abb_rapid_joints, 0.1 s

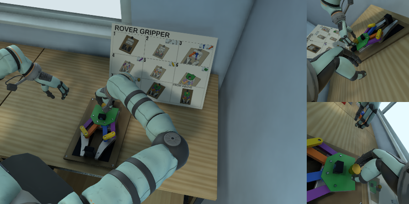R joints 81 31 -76 86 106 -55 -5, 474 66 71, 0 -1 -100, 7 100 -1, 25, tips 6 20 104, 17 58 106, 3 58 105. L joints 16 50 -5 135 96 -101 29, 379 217 106, 0 0 -100, -65 76 0, 24, tips 12 -21 104, 18 -58 105, 3 -57 105. Torso joints 244. Base. Camera 132 -392 785, 52 35 -78, 60 -80 4
T_ROB_R: MoveAbsJ [81.5,31.1,-76.4,86.3,106.2,-55.4,-5.2], vmax, fine, tool0;
T_ROB_R: g_MoveTo 24.9;
T_ROB_R: Set_thumb [5.8,20.5,103.7];
T_ROB_R: Set_index [16.9,58.4,105.8];
T_ROB_R: Set_middle [3.0,57.6,104.9];
T_ROB_L: MoveAbsJ [16.5,49.8,-4.5,134.5,95.6,-100.9,29.0], vmax, fine, tool0;
T_ROB_L: g_MoveTo 23.7;
T_ROB_L: Set_thumb [12.2,-21.3,103.8];
T_ROB_L: Set_index [18.1,-57.8,105.2];
T_ROB_L: Set_middle [3.0,-57.5,104.9];
Set_torso [244.1];
Set_base [0.0,0.0,0.0];

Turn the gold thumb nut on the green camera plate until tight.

T_ROB_R: MoveAbsJ [80.7,29.1,-74.1,81.7,114.1,-61.1,-16.7], vmax, fine, tool0;
T_ROB_R: g_MoveTo 27.4;
T_ROB_R: Set_thumb [4.4,19.3,103.8];
T_ROB_R: Set_index [17.9,57.9,105.6];
T_ROB_R: Set_middle [3.0,60.0,105.7];
T_ROB_L: MoveAbsJ [16.5,49.7,-4.6,134.3,95.6,-100.9,28.9], vmax, fine, tool0;
T_ROB_L: g_MoveTo 24.0;
T_ROB_L: Set_thumb [12.4,-21.8,103.9];
T_ROB_L: Set_index [18.1,-57.9,105.1];
T_ROB_L: Set_middle [3.1,-57.5,104.9];
Set_base [-0.1,-0.1,0.0];
